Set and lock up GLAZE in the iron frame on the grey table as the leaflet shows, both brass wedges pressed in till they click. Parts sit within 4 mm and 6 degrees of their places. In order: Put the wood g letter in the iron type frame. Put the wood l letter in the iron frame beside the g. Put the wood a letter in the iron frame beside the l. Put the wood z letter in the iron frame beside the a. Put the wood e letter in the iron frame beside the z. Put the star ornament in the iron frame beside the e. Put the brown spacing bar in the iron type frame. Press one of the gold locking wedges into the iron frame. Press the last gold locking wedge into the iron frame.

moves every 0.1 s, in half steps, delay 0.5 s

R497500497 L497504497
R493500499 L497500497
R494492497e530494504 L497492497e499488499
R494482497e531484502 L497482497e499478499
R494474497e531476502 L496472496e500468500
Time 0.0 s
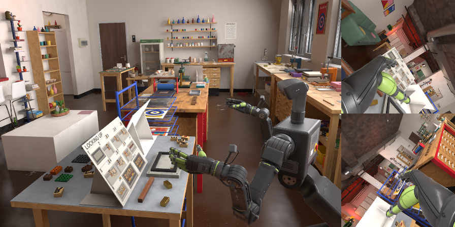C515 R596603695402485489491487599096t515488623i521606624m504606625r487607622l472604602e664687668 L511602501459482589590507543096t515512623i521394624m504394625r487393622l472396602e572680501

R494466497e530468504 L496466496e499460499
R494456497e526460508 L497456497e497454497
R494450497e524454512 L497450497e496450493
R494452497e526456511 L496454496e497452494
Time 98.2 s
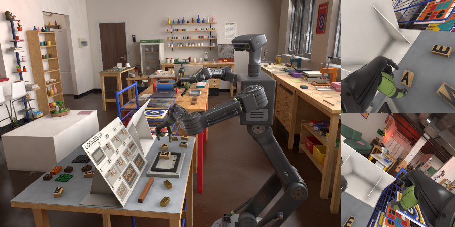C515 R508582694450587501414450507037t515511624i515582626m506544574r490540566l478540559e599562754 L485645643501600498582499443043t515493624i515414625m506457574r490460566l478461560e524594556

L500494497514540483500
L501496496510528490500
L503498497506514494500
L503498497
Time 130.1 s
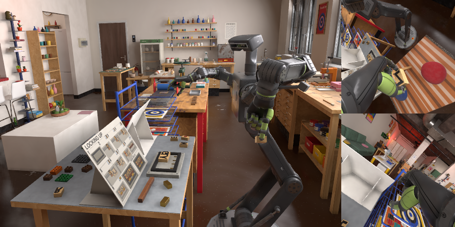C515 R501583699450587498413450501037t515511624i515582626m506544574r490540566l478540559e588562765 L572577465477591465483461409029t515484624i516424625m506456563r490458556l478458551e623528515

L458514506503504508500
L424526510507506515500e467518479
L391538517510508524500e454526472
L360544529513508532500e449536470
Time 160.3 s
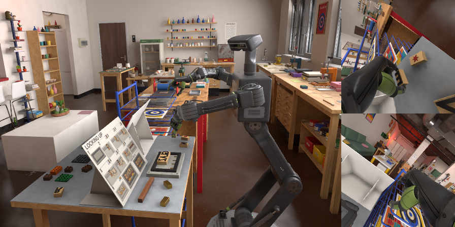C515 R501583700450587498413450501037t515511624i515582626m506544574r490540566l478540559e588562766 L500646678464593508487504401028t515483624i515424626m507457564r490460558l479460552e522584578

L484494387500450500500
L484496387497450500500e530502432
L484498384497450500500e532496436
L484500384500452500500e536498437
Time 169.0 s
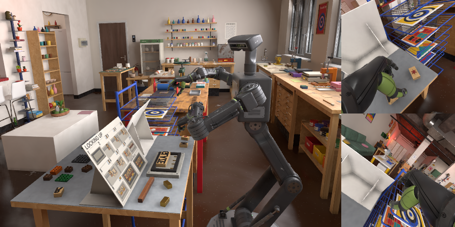C515 R501583700450587498413450501037t515511624i515582626m506544574r490540566l478540559e588562766 L519642670510595529589504455043t515492624i515414626m507456574r490460566l479461559e530605568

hold
hold
hold
hold
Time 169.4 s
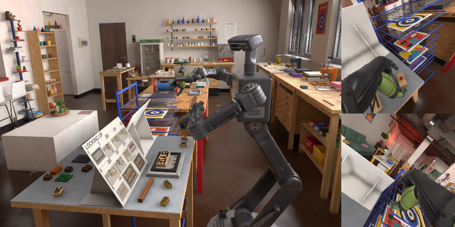C515 R501583700450587498413450501037t515511624i515582626m506544574r490540566l478540559e588562765 L523642680515593534588503453043t515492624i515414626m507456574r490460566l479461559e531608575

L501498496
hold
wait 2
L493508502500502500500
L485522507
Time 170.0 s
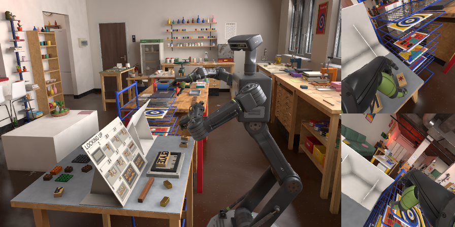C515 R501583700450587498413450501037t515511624i515582626m506544574r490540566l478540559e588562765 L523642680515593535588504453043t515492624i515414626m507456574r490460566l479461559e531608575

L482532507500502500500
L483536506500502500500
L490534504
L497532500
L501528499
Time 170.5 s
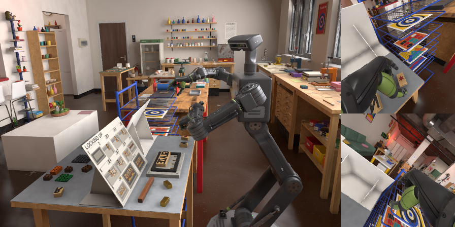C515 R501583700450587498413450501037t515511624i515582626m506544574r490540566l478540559e588562765 L522643680515593534588504452043t515492624i515414626m507456574r490460566l479461559e531608575

L500524497
L501512499
hold
hold
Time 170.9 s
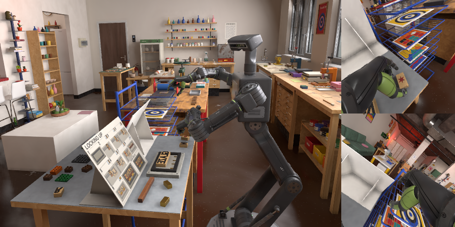C515 R501583700450587498413450501037t515511624i515582626m506544574r490540566l478540559e588562765 L518651682516593534587503451043t515492624i515414626m507456574r490460566l479461559e533610576

L503498497t500494500i500504500
Lt500488500i500510500
Lt500488500i500510500
Lt500491500i500510500
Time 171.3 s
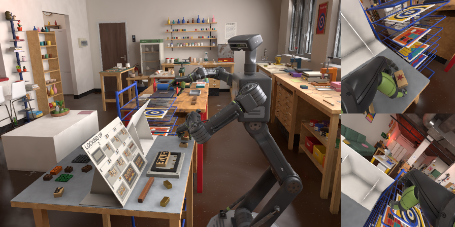C515 R501583700450587498413450501037t515511624i515582626m506544574r490540566l478540559e588562765 L518656682516593534587503451043t515492624i515414626m507456574r490460566l479461559e534613576

Lt501497499i501504499r500500499
Lt501491498i502510498m500500497r500500497l500500498
Lt501484497i502516497
Lm500500497r500500497l501500497
Lt501482497i501517497m500500497r500500497
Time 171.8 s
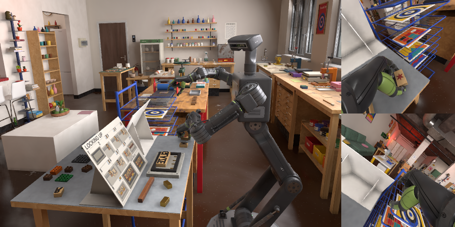C515 R501583700450587498413450501037t515511624i515582626m506544574r490540566l478540559e588562765 L518656682516593534587503451030t514484624i514421626m507456574r490460566l479461559e535613576

Lm500500497r500500497l501499497
L501498499m500500497r500500497
Lm500500497r500500497l500500498
Lm500500497l500500498
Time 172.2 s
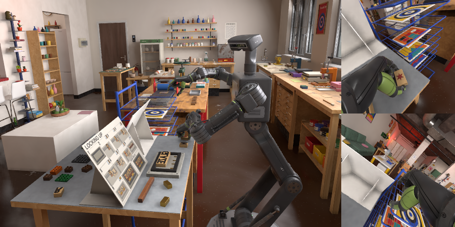C515 R501583700450587498413450501037t515511624i515582626m506544574r490540566l478540559e588562765 L518656682516593534587503451028t515483624i515423625m507456572r490460564l479461558e535613576

L501494499m500500497r500499497l500500498
L501478499
L501458496m500499497l500499499e484478499
L498440484e480468489
L492430468500498500500r499499499l500499499e481464473
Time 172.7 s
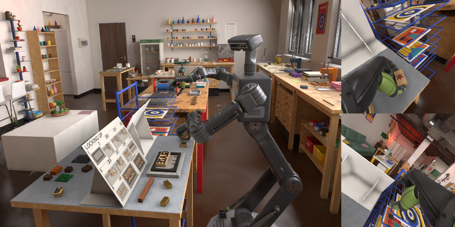C515 R501583700450587498413450501037t515511624i515582626m506544574r490540566l478540559e588562765 L518656682516593534587503451028t515483624i514423625m507456567r490460560l479460554e535613576

L483446434500494500500e491472441
L473474401500492500500e504480412
L469488386500490500500r500498499l500499500e515482398
L470492384500490500500e524478395
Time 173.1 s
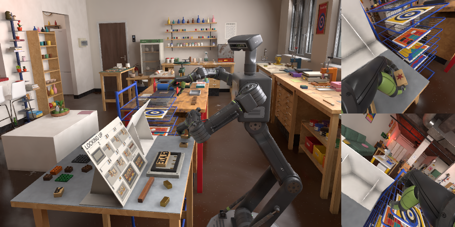C515 R501583700450587498413450501037t515511624i515582626m506544574r490540566l478540559e588562765 L518652682516593534587503451028t515483624i514423625m507456564r490459557l479460552e533611576

L471494386500492500500
L470494387500490500500
L470494387500490500500
L470496384500490497500
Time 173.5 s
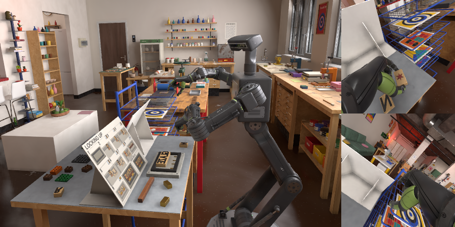C515 R501583700450587497413450501037t515511624i515582626m506544574r490540566l478540559e588562765 L514642669514593535589504455029t515483624i514423625m507455563r490458556l478459551e531605563

L470498384500490497500e551458416
L469498386500490500500e553456426
L469500383500490500500e557460433
L470502384500490500500e559466443
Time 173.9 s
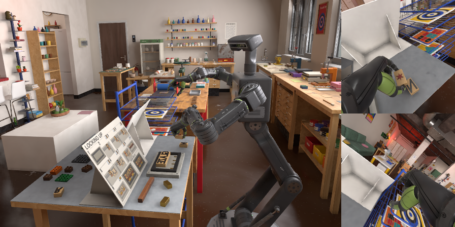C515 R501583700450587498413450501037t515511624i515582626m506544574r490540566l478540559e588562766 L507641644511593536592504461029t515483624i514423625m507455563r490457556l478458551e538600541

L470504387500490500500e553462451
L470506387500490500500
L470506387500490500500
L470506387500490500500
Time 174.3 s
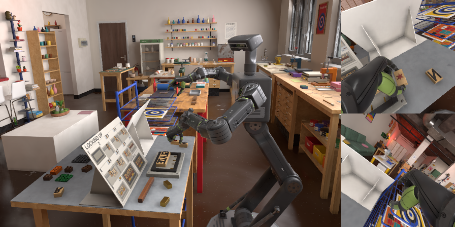C515 R501583700450587498413450501037t515511624i515582626m506544574r490540566l478540559e588562766 L500640619509593537595503469029t515483624i514423625m507455563r490457556l478458551e550592523

L472506394500490500500
L476504404499492501500
L482502427499494501500
L488502452500496500500
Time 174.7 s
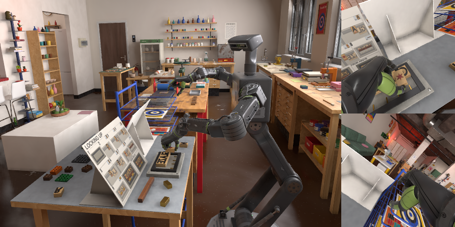C515 R501583700450587498413450501037t515511624i515582626m506544574r490540566l478540559e588562766 L494641595506593537597503476029t515483624i514423625m507455563r490457556l478458551e562584512

L495500479500498500500
L500498494
hold
hold
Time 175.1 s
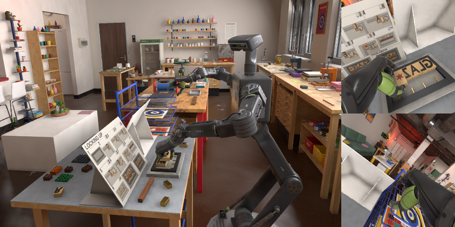C515 R501583699450587498413450501037t515511624i515582626m506544574r490540566l478540559e588562766 L487643572503593538598503483029t515483624i514423625m507455563r490457556l478458551e570580507

hold
hold
L501498504
hold
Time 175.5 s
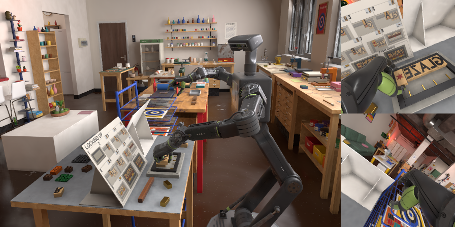C515 R501583699450587498413450501037t515511624i515582626m506544574r490540566l478540559e588562766 L485643565503593538599504485029t515483624i514423625m507455563r490457556l478458551e571579506

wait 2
L500508497501502501500
L500518494503502500500
L501520496
L501516499501500501500
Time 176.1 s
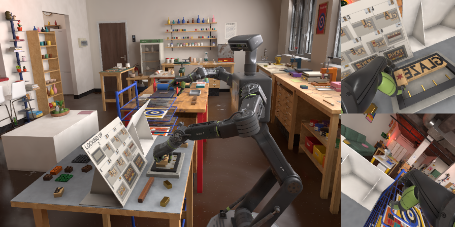C515 R501583699450587498413450501037t515511624i515582626m506544574r490540566l478540559e588562766 L485644566503593538599503485029t515483624i514423625m507455563r490457556l478458551e571579507

L503510506
L503506511
L503502511
L503502506
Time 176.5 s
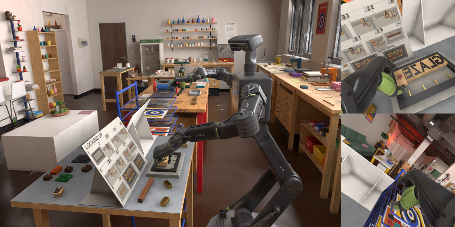C515 R501583699450587498413450501037t515511624i515582626m506544574r490540566l478540559e588562766 L485646565503592538599504484029t515483624i514423625m507455563r490457556l478458551e571580507

L503506503
L503512500
L503512500
L501510501
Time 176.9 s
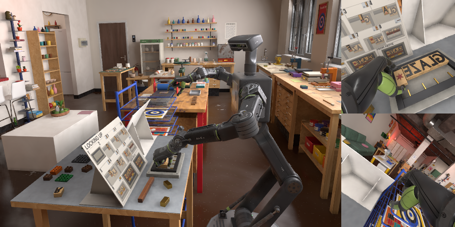C515 R501583699450587498413450501037t515511624i515582626m506544574r490540566l478540559e588562766 L485649566502592539599504484029t515483624i514423625m507455563r490457556l478458551e570581507

L501506501
L503506503
hold
Lt500486498i502513498
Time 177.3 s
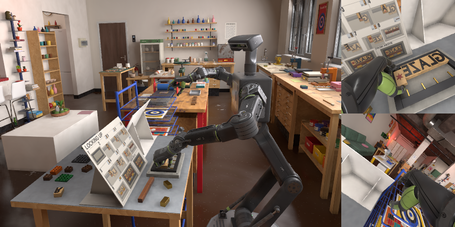C515 R501583699450587498413450501037t515511624i515582626m506544574r490540566l478540559e588562766 L485650566503592539599504484029t514482624i514423625m507455563r490457556l478458551e570582508

Lt500495500i501504500
Lt500501500i500499500
Lt500503500i500497500
Lt500505500i500495500
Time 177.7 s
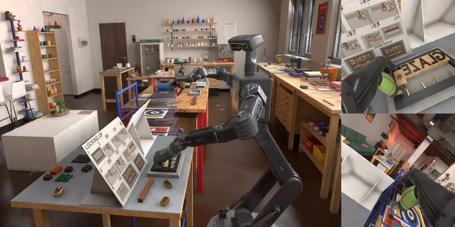C515 R501583699450587498413450501037t515511624i515582626m506544574r490540566l478540559e588562766 L485652566502592539599505484028t515483624i514423625m507455563r490457556l478458551e569583508

Li500497500
Lt500505500i500496500
Lt500506500
Lt500507500i499495500
Lt500508500
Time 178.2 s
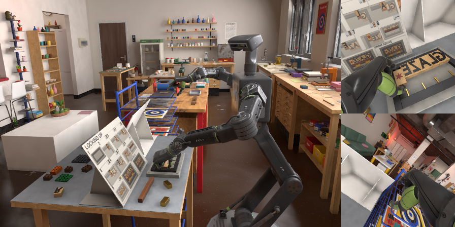C515 R501583699450587498413450501037t515511624i515582626m506544574r490540566l478540559e588562766 L485652566502592539599504484031t515484624i514421625m507455563r490457556l478458551e569583508

Lt500509500i499494500
hold
Lt500510501i499493500
Lt500511501
Lt500512501i499492500
Lt500513500
Li500491500
Lt501515500i500490500
hold
Lt500516499i499489499
L504502501t500517499i499488499
Lt500517499
L504500501t500518499i499487499
L504492499500500508500t500518500
L504486499502500518500t500518500i499486499
L494486500503500520500i501495501m500501511r500503510l501503508
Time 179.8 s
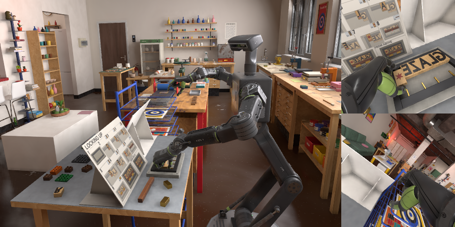C515 R501583699450587498413450501037t515511624i515582626m506544574r490540566l478540559e588562766 L485652566502592539599505484031t515484624i515421625m507455563r490457556l478458551e569583508

L486492503502500516500t500491501i502511501m500501510r500503509l501503507
L483494503502498510500t500479500i502523499m500501505r500501504l501501503
L487496504502500507500t501476500i502522498m500500497r500500497l501499498
L492496503501500504500t501482499i501513498m500500497r500500497
